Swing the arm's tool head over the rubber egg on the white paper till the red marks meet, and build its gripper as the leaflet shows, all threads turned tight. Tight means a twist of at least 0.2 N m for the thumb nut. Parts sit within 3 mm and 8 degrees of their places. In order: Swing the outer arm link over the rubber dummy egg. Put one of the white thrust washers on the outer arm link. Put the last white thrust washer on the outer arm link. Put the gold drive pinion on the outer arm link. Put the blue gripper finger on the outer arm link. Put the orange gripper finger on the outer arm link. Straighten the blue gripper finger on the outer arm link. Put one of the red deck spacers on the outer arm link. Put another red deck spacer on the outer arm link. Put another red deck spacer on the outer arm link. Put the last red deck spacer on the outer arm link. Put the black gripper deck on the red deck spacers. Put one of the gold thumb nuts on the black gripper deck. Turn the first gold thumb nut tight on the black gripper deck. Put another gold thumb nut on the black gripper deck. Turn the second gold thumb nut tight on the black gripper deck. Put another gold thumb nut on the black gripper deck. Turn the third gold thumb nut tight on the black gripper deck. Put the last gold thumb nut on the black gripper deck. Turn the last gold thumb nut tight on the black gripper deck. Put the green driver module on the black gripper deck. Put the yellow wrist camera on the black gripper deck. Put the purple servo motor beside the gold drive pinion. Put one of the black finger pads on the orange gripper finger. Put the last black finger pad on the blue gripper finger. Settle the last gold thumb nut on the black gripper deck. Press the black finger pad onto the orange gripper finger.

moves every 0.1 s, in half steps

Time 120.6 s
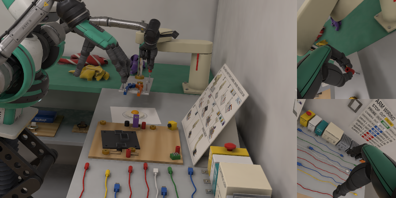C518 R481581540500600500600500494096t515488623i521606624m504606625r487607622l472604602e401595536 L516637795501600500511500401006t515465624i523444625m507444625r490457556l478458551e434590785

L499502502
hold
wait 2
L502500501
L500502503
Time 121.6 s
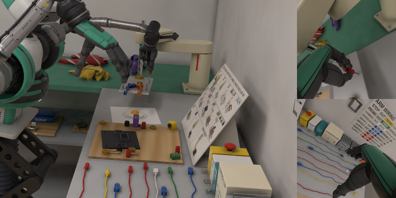C518 R481581540500600500600500494096t515488623i521606624m504606625r487607622l472604602e401595536 L516639796501600500511500401006t515465624i523444625m507444625r490457556l478458551e434590785

L500510500
L500512500
L500512500
L500510500
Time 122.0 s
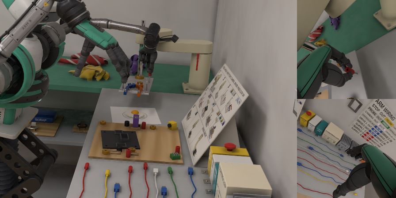C518 R481581540500600500600500494096t515488623i521606624m504606625r487607622l472604602e401595536 L516642796501600500511500401006t515465624i523444625m507444625r490457556l478458551e434591785

L500510500
L500510500e500512503
L500512500e500516503
L499518502e500514503
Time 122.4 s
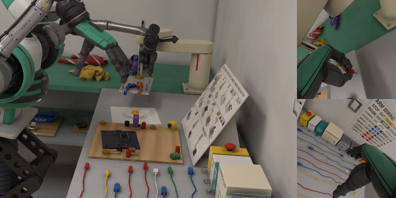C518 R481581540500600500600500494096t515488623i521606624m504606625r487607622l472604602e401595536 L516642795502600501511500401006t515465624i523444625m507444624r490457556l478458551e434592786

L499522502
R503500503 L502502501
hold
L502502501
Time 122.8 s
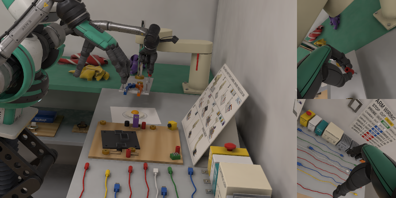C518 R481582540500600500600500494096t515488623i521606624m504606625r487607622l472604602e401595536 L516642796501600500511500401006t514465624i523445625m507443624r490457556l478458551e434593786

hold
hold
hold
L499502502t503480493i497514494
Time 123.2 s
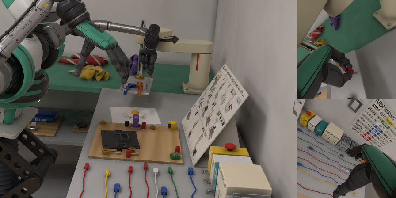C518 R481582540500600500600500494096t515488623i521606624m504606625r487607622l472604602e401595536 L516642796501600500511500401006t514465624i523445625m507443625r490457556l478458551e434593786

L497500503
L497498503
hold
hold
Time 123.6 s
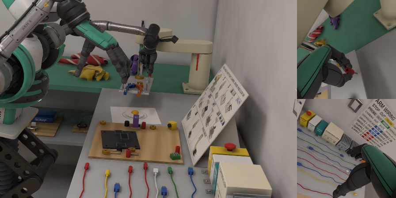C518 R481582540500600500600500494096t515488623i521606624m504606625r487607622l472604602e401595536 L516642796501600500511500401006t514465624i523445625m507444624r490457556l478458551e434593786

L497502500
L497506500
L499510502
L499512502
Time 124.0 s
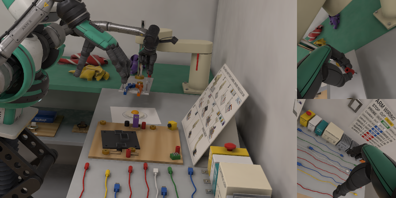C518 R481582540500600500600500494096t515488623i521606624m504606625r487607622l472604602e401595536 L516644796501600500511500401006t514466624i523445625m507444624r490457556l478458551e434593786

L500512500t504479492m499507497
L500512500
L499510502
L499510502
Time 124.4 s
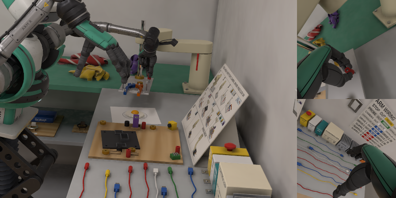C518 R481582540500600500600500494096t515488623i521606624m504606625r487607622l472604602e401595536 L516646796501600500511500401006t514466624i523445625m506444624r490457556l478458551e434594786

L497512500
L499514502
L499512502
L499512502
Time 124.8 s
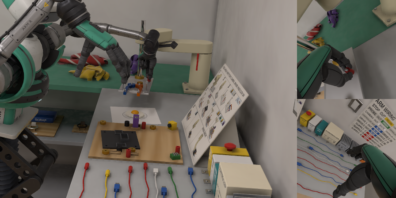C518 R481582540500600500600500494096t515488623i521606624m504606625r487607622l472604602e401595536 L516648796501600500511500401006t515465624i523445625m506444624r490457556l478458551e434595786

L499512502
L499512502
L499508502
hold
hold
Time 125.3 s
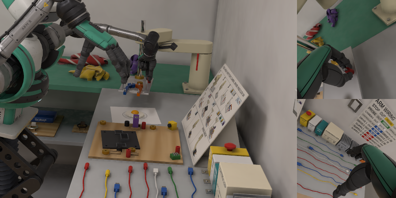C518 R481582540500600500600500494096t515488623i521606624m504606625r487607622l472604602e401595536 L516650796501600500511500401006t515465624i523445625m506444624r490457556l478458551e434595786

L500500500
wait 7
Lt502482493i498513494m500506497
Lt501492498i499506498m500503499
Lt500501500i500499500m500499500
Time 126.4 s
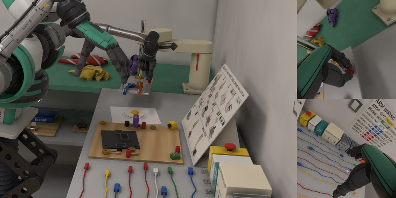C518 R481582540500600500600500494096t515488623i521606624m504606625r487607622l472604602e401595536 L516650796501600500511500401007t514466624i523445625m506444625r490457556l478458551e434595786

hold
Lt500501500i500498500m500498500
Lt500502500i500498500m500497500
Lt500504500i500496500m500496500
Lt501505500i500493500m500493500r500502504l500502503
